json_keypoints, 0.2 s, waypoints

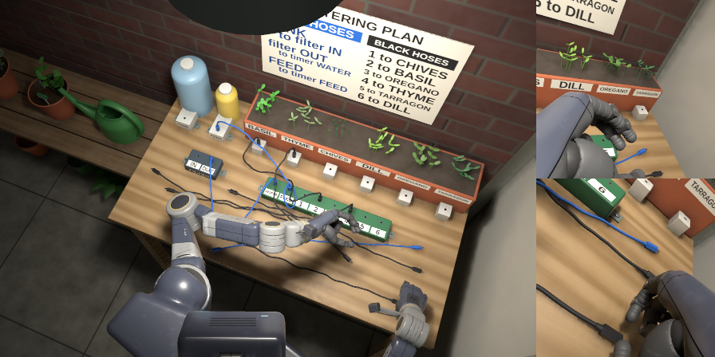R 480 -220 872, 0 0 -100, 96 27 0, 10, tips 17 29 106, 18 65 108, 6 43 74, -10 40 66, -22 39 59. L 481 -9 1107, 21 -83 -52, -97 -26 2, 28, tips 15 -25 125, 23 -68 125, 6 -68 125, -10 -40 66, -21 -39 59. Base. Camera 25 -100 2372, 33 27 -91, 61 -79 -2
{"right": {"points": [480.1, -219.7, 992.1, 465.2, -223.9, 872.2, 494.5, -215.7, 872.1], "thumb": [17.3, 28.9, 106.2], "index": [17.6, 65.3, 107.6], "middle": [6.1, 43.4, 74.0], "ring": [-10.0, 40.1, 66.1], "little": [-21.6, 39.0, 59.3]}, "left": {"points": [455.0, 90.8, 1168.9, 457.5, -15.0, 1107.3, 503.9, -2.5, 1106.5], "thumb": [15.1, -25.3, 124.6], "index": [23.4, -68.4, 125.1], "middle": [5.9, -68.3, 125.3], "ring": [-9.7, -40.2, 65.8], "little": [-21.5, -39.4, 59.1]}, "base": [0.0, 0.0, 0.000]}

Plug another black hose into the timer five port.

{"right": {"points": [479.9, -221.1, 978.6, 465.8, -224.5, 858.5, 494.5, -216.7, 858.6], "thumb": [17.3, 27.9, 105.9], "index": [17.5, 64.8, 107.4], "middle": [5.7, 43.5, 74.1], "ring": [-10.0, 40.4, 64.9], "little": [-20.5, 38.8, 59.5]}, "left": {"points": [455.1, 91.0, 1169.0, 457.5, -14.7, 1107.4, 503.9, -2.3, 1106.6], "thumb": [15.0, -25.1, 123.8], "index": [23.4, -67.8, 125.1], "ring": [-9.8, -40.3, 65.5], "little": [-21.3, -39.4, 59.5]}, "base": [0.1, -0.1, -0.001]}
